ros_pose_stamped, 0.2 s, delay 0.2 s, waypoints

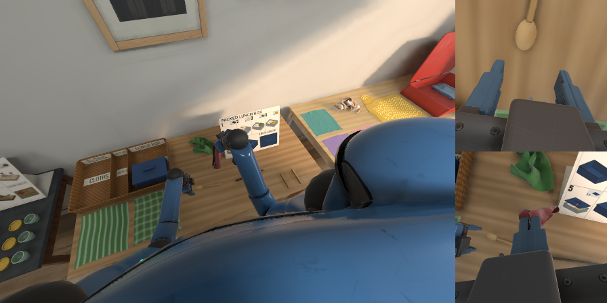R 498 -130 1120, 57 14 -81, 31 -95 5, 2. L 441 79 829, -1 -15 -99, -99 10 -1, 65. Base. Camera 94 -24 1726, 49 -18 -85, -35 -94 0
right_pose: {position: {x: 0.4980, y: -0.1303, z: 1.1204}, orientation: {x: -0.938, y: -0.159, z: -0.308, w: 0.024}}
right_gripper: {position: 0.0017}
left_pose: {position: {x: 0.4414, y: 0.0787, z: 0.8285}, orientation: {x: 0.668, y: -0.740, z: 0.053, w: 0.052}}
left_gripper: {position: 0.0648}
base: {forward: 0.0000, left: 0.0000, turn_left: 0.000}

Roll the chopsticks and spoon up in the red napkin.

right_pose: {position: {x: 0.4979, y: -0.1304, z: 1.1204}, orientation: {x: -0.937, y: -0.164, z: -0.308, w: 0.025}}
right_gripper: {position: 0.0011}
left_pose: {position: {x: 0.4424, y: 0.0488, z: 0.8213}, orientation: {x: 0.656, y: -0.753, z: 0.030, w: 0.030}}
left_gripper: {position: 0.0598}
base: {forward: -0.0001, left: -0.0002, turn_left: 0.000}
